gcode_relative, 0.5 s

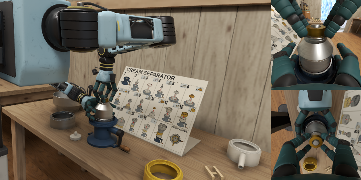R 388 -1 211, 0 0 -100, 100 0 0, 26, tips 18 -21 131, 19 21 131, -19 21 131, -19 -21 131. L 387 1 145, 0 -98 -18, -100 0 0, 108, tips 19 62 131, 19 -62 131, -19 -62 131, -19 62 131. Base. Camera -249 -660 473, 77 59 -22, 62 -78 9

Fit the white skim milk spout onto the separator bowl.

T1 G91 G1 X3.2 Y-35.7 Z44.8 A0.0 B0.1 C9.6 S104.5
T1 M100 (thumb) -0.1 -41.9 1.4
T1 M100 (index) 0.0 42.3 1.4
T1 M100 (middle) 0.0 42.0 1.4
T1 M100 (ring) 0.0 -42.3 1.4
T2 G91 G1 X0.8 Y55.9 Z25.0
